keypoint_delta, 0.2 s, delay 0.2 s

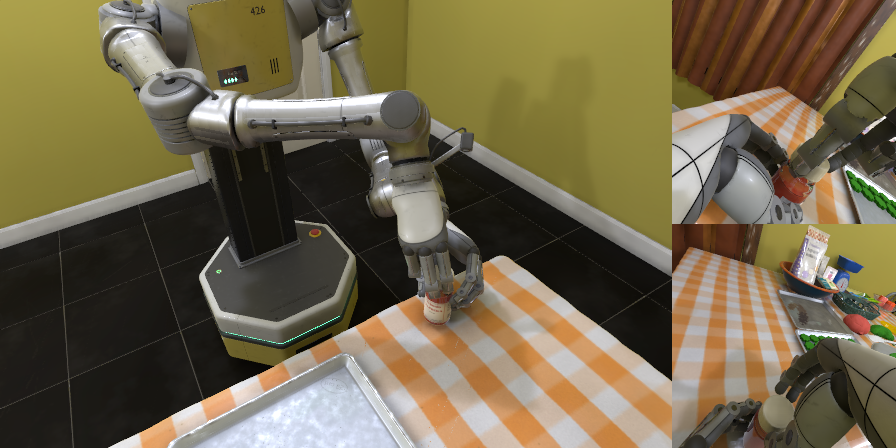R 126 494 484, 21 98 -1, -11 1 -99, 42, tips 14 21 134, 26 80 135, 7 80 136, -11 44 71. L 131 546 489, -44 38 -81, -88 1 48, 35, tips 14 -25 134, 25 -76 135, 7 -77 135, -11 -74 131. Camera 598, -4 62 78, 100 7 0

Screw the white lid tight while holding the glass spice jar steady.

R507500479448499521529499551t500501500i500500500m500499500r500501499 L501504500512499493487500507t499460484i497524492m499514495r500506499
